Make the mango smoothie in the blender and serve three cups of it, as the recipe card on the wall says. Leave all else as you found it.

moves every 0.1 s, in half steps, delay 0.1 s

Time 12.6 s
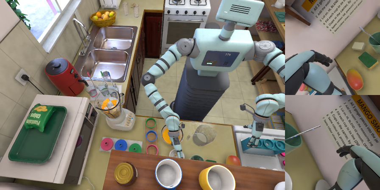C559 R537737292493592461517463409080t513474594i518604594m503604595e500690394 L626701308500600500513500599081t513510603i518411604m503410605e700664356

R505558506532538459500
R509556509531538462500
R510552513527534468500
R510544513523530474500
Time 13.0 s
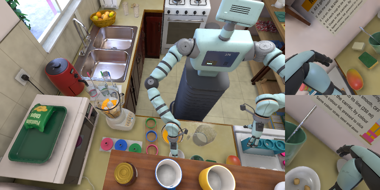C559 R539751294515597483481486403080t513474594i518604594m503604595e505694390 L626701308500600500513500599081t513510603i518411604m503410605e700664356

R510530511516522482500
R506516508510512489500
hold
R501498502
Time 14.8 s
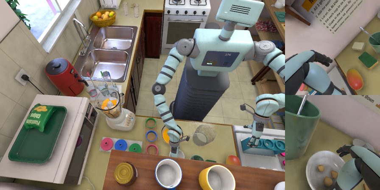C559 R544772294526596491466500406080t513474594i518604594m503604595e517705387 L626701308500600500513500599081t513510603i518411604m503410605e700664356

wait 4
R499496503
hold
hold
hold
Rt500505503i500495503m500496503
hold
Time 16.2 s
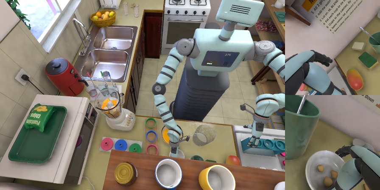C559 R544772294526596491466500406080t513479597i518599598m503600599e517705387 L626701308500600500513500599081t513510603i518411604m503410605e700664356

Rt500502501m500495503
Rt500503502i500496503m500495503
Rt500503502i500495503m500495503
Rt500503502i500498501m500495502
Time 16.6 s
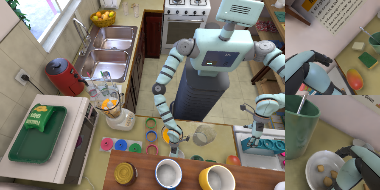C559 R544772294526596491466500406080t513481599i518596601m503594603e517705387 L626701308500600500513500599081t513510603i518411604m503410605e700664356

Rm500495502
Rt500498499m500495501
Rm500496500
Rm500499500
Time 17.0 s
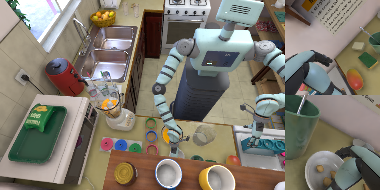C559 R544772294526596491466500406080t513483600i518595601m503589605e517705387 L626701308500600500513500599081t513510603i518411604m503410605e700664356

Rt500508503i500496502m500499501
Rt500513505i500493503m500498501
Rt500517505i500491503m500496501
Rt500514504i500490503m500495501
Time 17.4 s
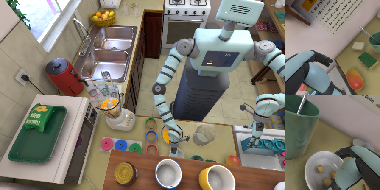C559 R544772294526596491466500406080t513484600i518594602m503588606e517705387 L626701308500600500513500599081t513510603i518411604m503410605e700664356

Ri500489503m500494500
Rm500493500
hold
hold
R501488502
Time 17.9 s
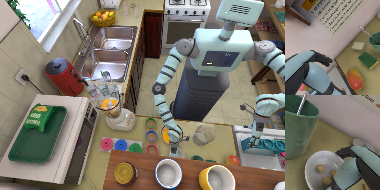C559 R544772294526596491466501406080t513485601i518593602m503588605e517705387 L626701308500600500513500599081t513510603i518411604m503410605e700664356

R497474503498502501500
R487454506498504501500e478474504
R473434508500504500500
R459422512500506500500
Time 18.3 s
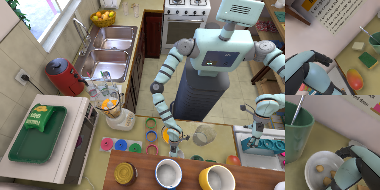C559 R542765295525596490464500407080t513486602i518593602m503588605e514702387 L626701308500600500513500599081t513510603i518411604m503410605e700664356

R449418515500510500500t499511503
R441416516500510500500
R435414521500510500500
R427410532500512500500
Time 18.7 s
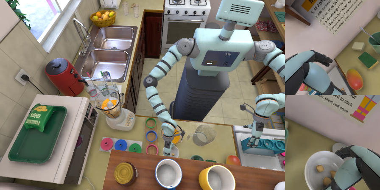C559 R532750297524596489459500409080t513485601i518593602m503588605e503693392 L626701308500600500513500599081t513510603i518411604m503410605e700664356

R418408542501514502500
R412406548503514501500
R409406551503514501500
R408410558502514504500e461432558
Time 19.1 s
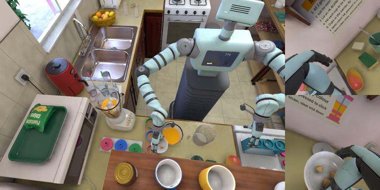C559 R511728306522597486449500414080t513486602i518592602m503588605e492681402 L626701308500600500513500599081t513510603i518411604m503410605e700664356

R407414561502514504500
R406416564504514505500
R405416566504512505500
R406420568504514505500t499510502i499491503m501493501
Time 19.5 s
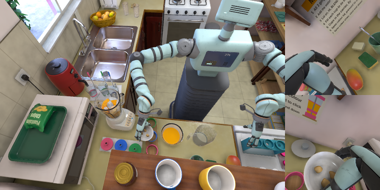C559 R490711320518597486440499420080t513486602i518592602m503587605e484667417 L626701308500600500513500599081t513510603i518411604m503410605e700664356

R407424570505514506500
R408426573506514508500
R407430576509514509500
R408434578509514509500
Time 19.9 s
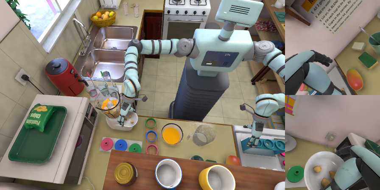C559 R471697333513598487433499426080t513487602i518593602m504588605e482656431 L626701308500600500513500599081t513510603i518411604m503410605e700664356

R411436579509514509500i499489503m500491501
R410442582510514511500
R412448585512514512500
R414456591515514513500
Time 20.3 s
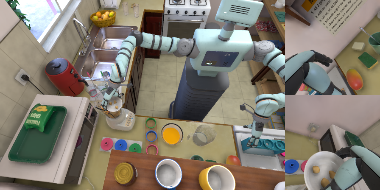C559 R447682353504600494425499434080t513487602i518592602m503588605e483649442 L626701308500600500513500599081t513510603i518411604m503410605e700665356

R420466593516514515500
R433486588516512515500
R450504583516510515500
R467512566521510517500
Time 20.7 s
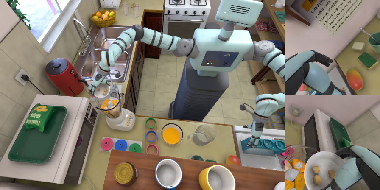C559 R430678373494600506419498441080t513486602i518592602m503588605e485644449 L626701308500600500513500599081t513510603i518411604m503410605e700665356

R482510546527508520500
R500504515537504527500
R513496490544502533500
R519494476547500535500
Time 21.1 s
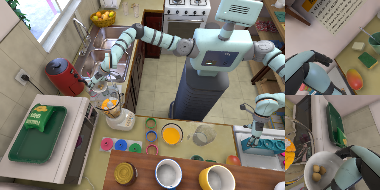C559 R426680381477593529417497445080t513486602i518592602m503587605e485644451 L626701308500600500513500599081t513510603i518411604m503410605e700665356

R522494472550500536500
R523494474548500537500e488536437
R523496478548500537500e494532439
R521500479548500537500
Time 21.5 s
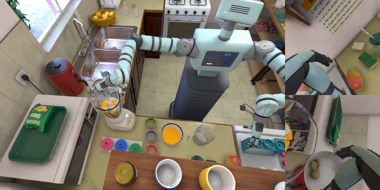C559 R429679377458571556418496444080t513486602i518592602m503587605e482652439 L626701308500600500513500599081t513510603i518411604m503410605e700664356

R521504479549500535500
R521504479549500535500
R520506477547500535500
R520506477547500535500
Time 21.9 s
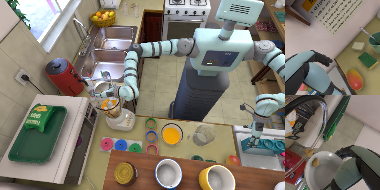C559 R433679372442527577419495441080t513486602i518592602m503587605e482659427 L626701308500600500513500599081t513510603i518411604m503410605e700664356

R520506482547500535500
R517508485544500533500
R516508488539500528500
R512504492526500519500
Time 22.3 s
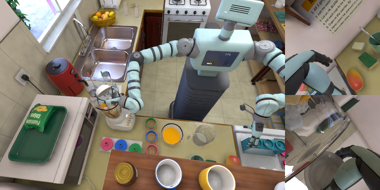C559 R436680367441484579420495440080t513486602i518592602m503587605e484668418 L626701308500600500513500599081t513510603i518411604m503410605e700664356

R506500499513500509500
R505498502
R505496502501500502500
hold
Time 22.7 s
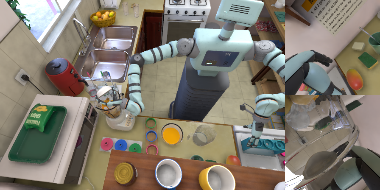C559 R437681366442472577421495439080t513486602i518592602m503587605e484670416 L626701308500600500513500599081t513510603i518411604m503410605e700664356

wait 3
Rt498510502i499489503m501492501
R504494505
hold
hold
